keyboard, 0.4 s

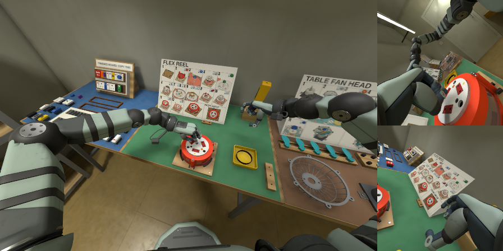R 239 361 384, -39 92 8, -27 -19 94, 39, tips 13 4 96, 12 75 97, 5 36 62, -8 34 55. L 32 431 314, 49 86 -10, -85 50 18, 0, tips 18 -37 68, 15 -39 104, 5 -36 62, -9 -34 56. Base. Camera 521, 0 72 69, 100 0 0

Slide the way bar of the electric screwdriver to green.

R> d48 r14 w18 k3 e20 j5 L> f1
